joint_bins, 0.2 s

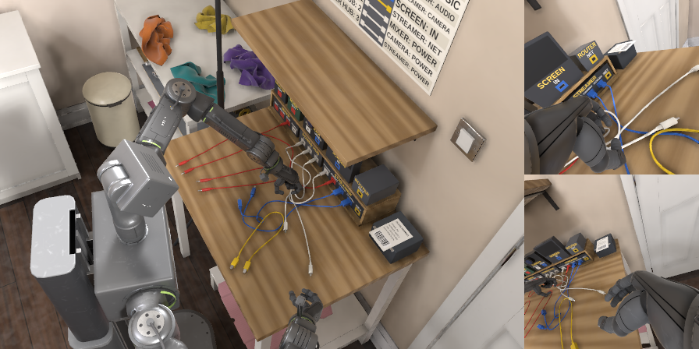R joints 93 75 -101 129 95 -31 80, 429 -125 192, -21 86 -47, 91 0 -41, 23, tips 12 22 105, 20 57 105, 5 57 106, -8 34 56, -18 33 50. L joints 100 68 -122 108 68 -33 46, 516 277 64, -6 -18 -98, -99 16 3, 12, tips 14 -22 91, 14 -57 91, 5 -36 62, -8 -34 55, -18 -33 50. Torso joints 665. Base. Camera 160 -640 1395, 17 60 -78, 97 -23 4

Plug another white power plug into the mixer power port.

128 128 128 128 128 128 128 72 128 128 128 128 128 128 128 128 128 128 128 128 128 128 128 116 123 127 122 119 141 127 38 128 128 128 128 128 128 128 128 128 128 128 128 128 128 128 128 128 128 128
